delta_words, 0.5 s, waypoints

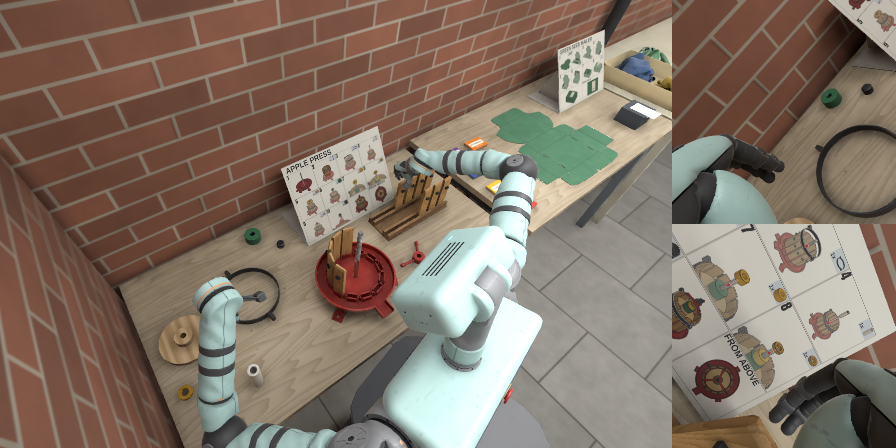R 273 926 999, 24 95 17, -59 0 81, 24, tips 12 21 104, 18 57 106, 3 58 105. L -232 821 440, 5 100 1, 49 -1 -87, 81, tips 13 10 103, 18 -89 104, 3 -90 105. Base. Camera 1092, 2 76 65, 100 -3 0

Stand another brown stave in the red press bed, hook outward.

R down 24 close 13t500505500i500490500m500493500 L right 0 B500500500
